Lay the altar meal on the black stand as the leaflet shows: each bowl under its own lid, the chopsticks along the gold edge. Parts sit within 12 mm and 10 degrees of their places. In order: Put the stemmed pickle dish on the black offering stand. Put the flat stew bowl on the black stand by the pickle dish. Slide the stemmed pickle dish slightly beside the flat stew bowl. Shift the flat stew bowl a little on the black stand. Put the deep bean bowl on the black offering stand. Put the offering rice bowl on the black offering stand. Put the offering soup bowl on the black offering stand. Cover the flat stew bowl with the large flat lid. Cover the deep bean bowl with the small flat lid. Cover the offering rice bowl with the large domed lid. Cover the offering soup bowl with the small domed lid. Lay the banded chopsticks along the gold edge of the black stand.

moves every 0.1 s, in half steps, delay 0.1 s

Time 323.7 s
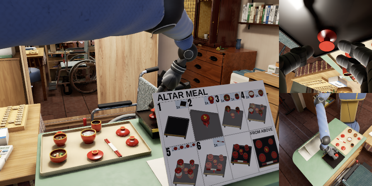C518 R517598498455589513473500404043t500467677i515532678m485532678e507496387

R497518497500502500500
R495510497
hold
hold
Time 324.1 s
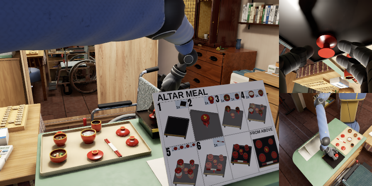C518 R517601498455588513472500404043t500467677i515532678m485532678e507498387

hold
hold
R496498495
hold
R496498495
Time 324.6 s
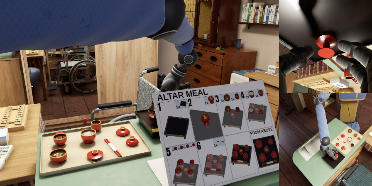C518 R517601498455588513472500404043t500467677i515532678m485532678e507498387

hold
hold
R493498498t500503500i500497500m500498500
R492500500t500505500i500495500m500495500
Rt500505500i500495500
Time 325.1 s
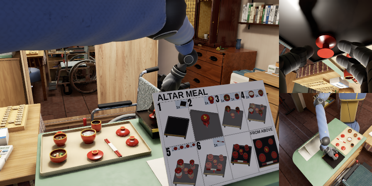C518 R517601498455588513472500404041t500468677i515531678m485531678e507498387

R496498499t500505500i500495500m500495500
Rt500505500i500495500m500495500
Rt500505500i500495500
Rt500505500i500495500m500496500
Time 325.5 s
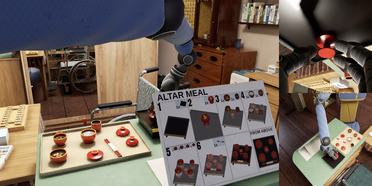C518 R517601498455588513472500404028t500474677i515525678m485525678e507498387

Rt500505500i500495500m500495500
Rt500500499i500495500m500500501
Rt500499500i500495500m500501500
Ri500495500
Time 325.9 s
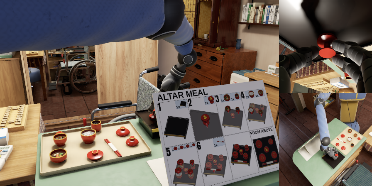C518 R517601498455588513472500404023t500476677i515519678m485524679e507498387

Ri500495500m500500499
R494494495i500494500
R493478496i500494500
R487462491i500494500
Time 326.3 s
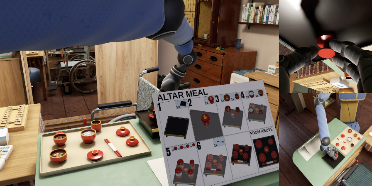C518 R517600498455588513472500404022t500475677i515514679m485524678e507497386

R466460477501496496500i500493499e533488463
R444466460503492491500t500503499i500497499m500499500e556490435
R435474451507486483500t500507498i500496497m500497499e558490424
R432474456512480478500
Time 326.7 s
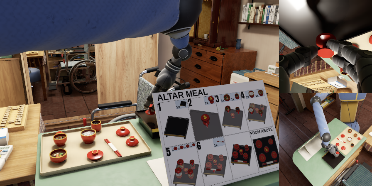C518 R509593493460591513476504403021t500474677i515512679m485524678e520492372

R430490456511478476500t500507498i500495498m500497499
R436488461511478474500
R443490463511476474500t500505499
R445494462513476473500t500504499i500496499m500498500
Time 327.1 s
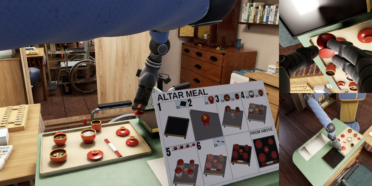C518 R496591484476596517494516401019t500476677i515512678m485523677e526488361

R447494464513478473500
R447494464511478474500
R448496466511478476500
R448496468511478474500e502478491
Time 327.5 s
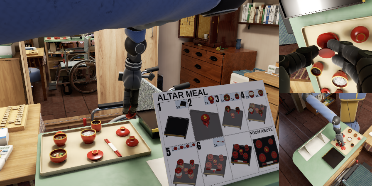C518 R486590476492597523515524404019t500476677i515512679m485523678e529484356

R450498467511476474500
R450498467511476474500
R452498466513478473500
R452500466513478473500
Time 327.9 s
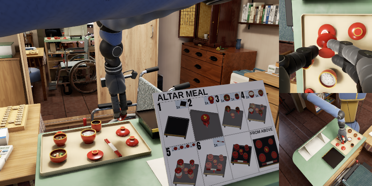C518 R476590469507594532536528411019t500476677i515512679m485523678e528480355

R452502466512478471500
R452502466510478472500
R450502467511478474500
R450504467513478473500e485494526
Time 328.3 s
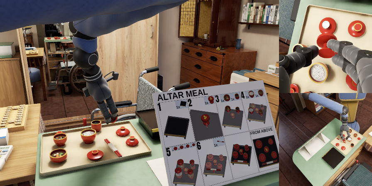C518 R467591462519588543556527421019t500476677i515512679m485523678e526478359

R452506464512478471500
R450506465512478471500
R449510463513478473500
R449514463513478473500t500505498m500497499
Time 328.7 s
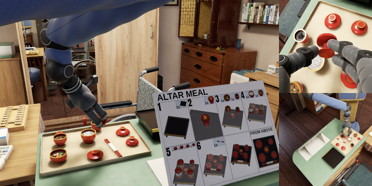C518 R457593455528578556573521435019t500476677i515512679m485523678e521477367

R447516462512478471500
R447520462512480471500i500495498e435512589
R455522470510484476500t500505498e432512585
R466522479507488481500
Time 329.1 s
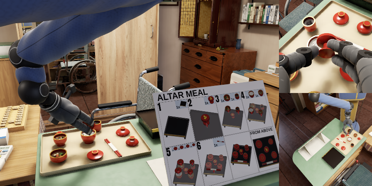C518 R446596447532566568586511450019t500476677i515512678m485523678e508479384

R475522480506490486500e440514564
R478520482505492488500i500496499e418492575
R481522487505492488500t500504499e403476580
R485524492503494489500e390474579
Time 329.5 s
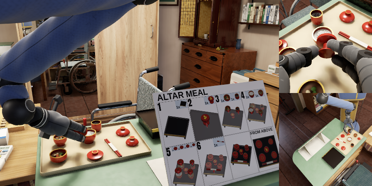C518 R441601444532560573590504457019t500476677i515512678m485523678e491478399

R490524495503496491500t500505498i500495498e385474575
R494512495502498493500e420480547
Re473492514
Rt500505499i500496499
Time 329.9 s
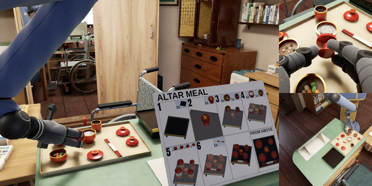C518 R440606443532556576592500461018t500476676i515512678m485523678e473474410

R499498498t500504499i500497499m500498499
hold
hold
R494506495m500498500e493504504
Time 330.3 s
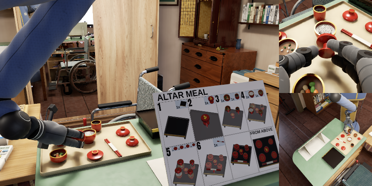C518 R440606443533556576592500460019t500476677i515512679m485523677e473474410

R496518493e472508517
R496524495501500498500e465512523
R497522497e472512517
R495520497e477508513
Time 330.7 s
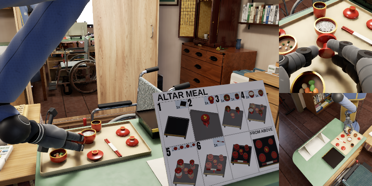C518 R440610442533556576592500461019t500476677i515512679m485523678e465476415

R496514495e484504509
R496508495e495502504
hold
R495498497
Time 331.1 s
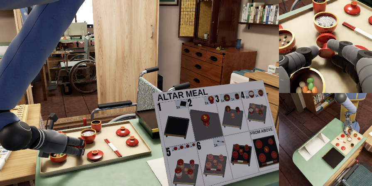C518 R440613442533556576592500460019t500476677i515512679m485523678e461476417

hold
hold
Rt500503499i500497499
Rt500501500i500499500m500499500
Rt500499500i500501500m500501500
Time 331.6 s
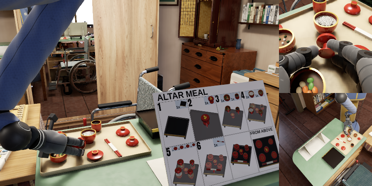C518 R440613442533556576592499460019t500476677i515512679m485523678e460477417

Rt500498500i500502500m500502500
Rt500497500i500503500m500504500
Rt500496500i500504500m500505500
Rt500490500i500516500m500510500
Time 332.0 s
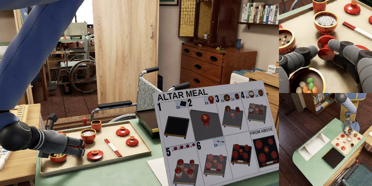C518 R440613442533556576592499460025t500473677i515515679m485526678e460477417

Rt500486499i500520499m500515500
Rt500490499i500521499m500510500
Rt500495500m500505500
Ri500507500
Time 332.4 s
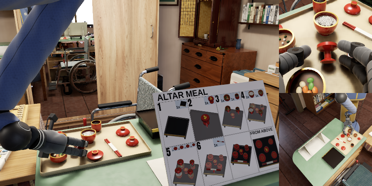C518 R440613442533556576592499460054t500461676i515536678m485539678e460477417

hold
R497496497
R497482497
R495462497e509452487
R497454497494500502500e543424462
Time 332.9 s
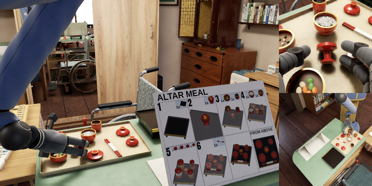C518 R440611442533556576592500460055t500460677i515538678m485539678e460472416

R497454497487500506500e591414429
R499462498480500510500e615404405
R496472501471500515500e621410390
R490478503465498517500e636442382
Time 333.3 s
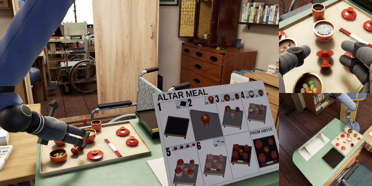C518 R441603442532564570591499459055t500460677i515538678m485539678e476453402

R490482503464498519500e641484384
R497484505464498519500e627512395
R500486506464498519500e606524409
R500488506464498519500e586534426
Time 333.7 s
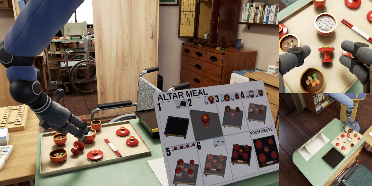C518 R440600443523583551592499460055t500460677i515538678m485539678e499452383

R500486508466500519500e570538441
R503488510465500517500e549532460
R503492510465500517500
R503494511465500517500
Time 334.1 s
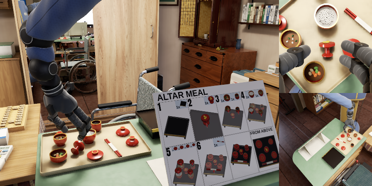C518 R441598444512595528592500460055t500460677i515538678m485539678e508457375

R503496511465500517500
R503498511465500517500
R503500511465500515500
R504500513465500515500
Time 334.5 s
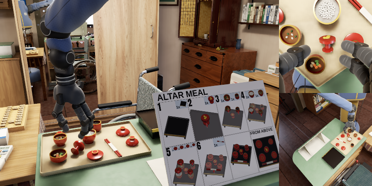C518 R442598446501600502592500460055t500460677i515538678m485539678e507459378

R503502511465500515500
R505502511467500514500
R505502511467500514500e461522550
R503504511465500515500e452524556
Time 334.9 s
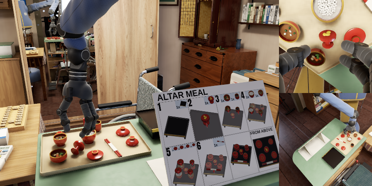C518 R443599448490597477592500460055t500460677i515538678m485539678e501463386

R503506511465502515500e447528560
R503506511469502514500e434522566
R503504511471500513500e424516567
R503502510474498510500
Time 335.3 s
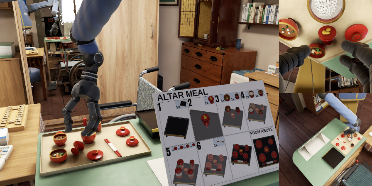C518 R444600450479586454591500459055t500460677i515538678m485539678e488467399

R502502508481500508500
R502500506489500505500
hold
hold
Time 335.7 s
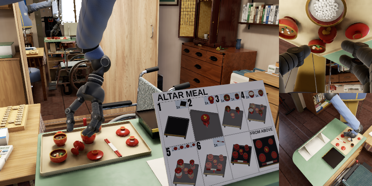C518 R445601451474579444591501459055t500460677i515538678m485539678e480469405

R497496497499500498500
hold
R494508495499496498500
R493520490501492498500
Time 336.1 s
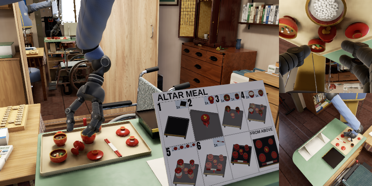C518 R445601451475579444591500460055t500460677i515538678m485539678e479469405

R492530488501488498500
R494532487502484499500
R493534492502486499500
R494534495501492498500
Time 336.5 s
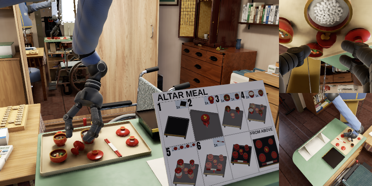C518 R444608449481579442595500469055t500460677i515538678m485539678e476472408

R497532497
R499524498
R499512498
R498504499
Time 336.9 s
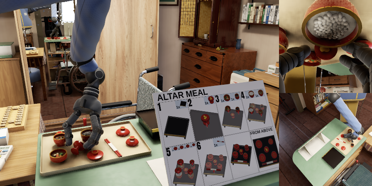C518 R444614448483580442596499471055t500460677i515538678m485539678e475476409

hold
hold
Rt500505500i500495500m500495500
hold
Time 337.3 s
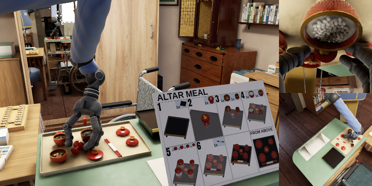C518 R444615448483580442596499471054t500461677i515538678m485538678e475476409

Rt500505500m500495500
Rt500506500i500495500m500495500
Rt500506500i500495500m500495500
Rt500506500i500495500m500495500
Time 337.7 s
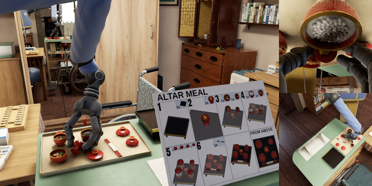C518 R444615448483580442596499471041t500469677i515533678m485531678e475476409

Rt500506500i500495500m500495500
Rt500506500i500495500m500495500
Rt500501500i500499500m500499500
Rt500503498i500497499m500499499
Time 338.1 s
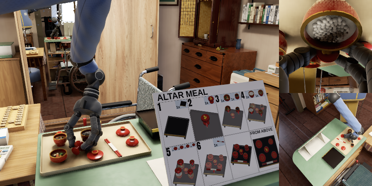C518 R444615448483580442596499471032t500474677i515529678m485527678e475476409

Rt500505498i500496499m500497499
Rt500509497i500493498m500493498
R498490499t500507499i500494499m500494499
R498472499t500504499i500495499m500497499
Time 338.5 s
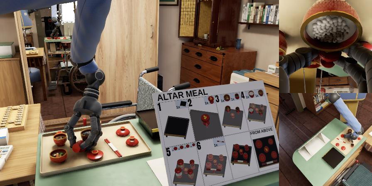C518 R444614448483580442596499471026t500477676i515527677m485524677e475476409

R506452500502500499500m500498500
R530436503507504494500
R557432508513508488500t500504499
R573442513520514483500
